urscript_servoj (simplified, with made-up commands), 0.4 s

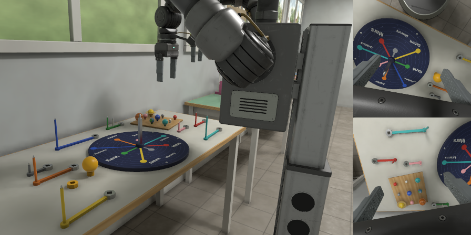R joints -13 135 16 109 -71 40 128, 409 -482 398, 0 0 -100, 0 100 0, 110. L joints 132 -4 -101 107 -63 36 -155, 385 -39 352, 0 0 -100, 0 100 0, 110. Torso joints 717. Base. Camera -15 896 469, 34 -90 -26, -93 -36 3
right: servoj([-0.2264, 2.3565, 0.2838, 1.9009, -1.2454, 0.7008, 2.2288])
right: rq_move(0)
left: servoj([2.3082, -0.0684, -1.7628, 1.8589, -1.0956, 0.6309, -2.7014])
left: rq_move(0)
set_torso([0.717])
set_base([0.000, 0.000, 0.0000])

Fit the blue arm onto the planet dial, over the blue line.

right: servoj([-0.2198, 2.3535, 0.2811, 1.9043, -1.2482, 0.7003, 2.2273])
left: servoj([2.3087, -0.0701, -1.7620, 1.8583, -1.0956, 0.6314, -2.7001])
set_base([0.007, 0.000, -0.1485])
